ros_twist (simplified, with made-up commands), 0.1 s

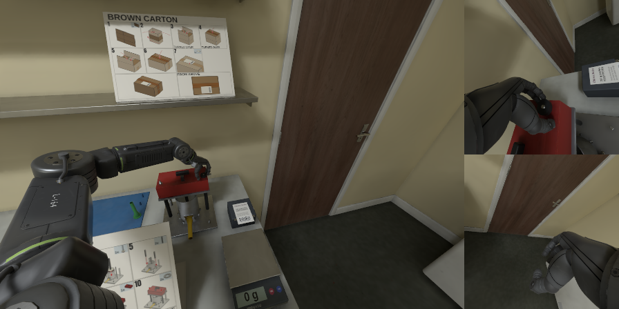R 493 -269 434, 0 0 -100, 100 0 0, 17, tips 14 19 90, 14 60 91, 5 37 63, -9 34 55, -18 33 50. L 563 452 250, -3 1 -100, -99 11 3, 39, tips 13 -14 104, 20 -66 105, 6 -66 105, -8 -34 50, -18 -34 45. Base. Head 30 31. Camera 130 45 716, 74 43 -52, 50 -87 0

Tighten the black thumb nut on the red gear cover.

right_twist: {linear: {x: 0.000, y: 0.000, z: 0.000}, angular: {x: 0.00, y: 0.00, z: 0.00}}
right_gripper: {position: 0.016}
right_thumb: {thumb_x: 0.000, thumb_y: 0.000, thumb_z: 0.000}
right_index: {index_x: 0.000, index_y: 0.000, index_z: 0.000}
right_middle: {middle_x: 0.000, middle_y: 0.000, middle_z: 0.000}
right_ring: {ring_x: 0.000, ring_y: 0.000, ring_z: 0.000}
right_little: {little_x: 0.000, little_y: 0.000, little_z: 0.000}
left_twist: {linear: {x: 0.005, y: 0.000, z: -0.001}, angular: {x: 0.06, y: -0.03, z: 2.04}}
left_gripper: {position: 0.043}
left_thumb: {thumb_x: 0.000, thumb_y: 0.000, thumb_z: 0.000}
left_index: {index_x: 0.005, index_y: 0.017, index_z: 0.004}
left_middle: {middle_x: 0.008, middle_y: 0.017, middle_z: 0.004}
left_ring: {ring_x: 0.000, ring_y: 0.000, ring_z: 0.000}
left_little: {little_x: -0.001, little_y: -0.007, little_z: 0.023}
cmd_vel: {linear: {x: 0.000, y: 0.000}, angular: {z: 0.00}}
head: {pan: 0.00, tilt: 0.00}
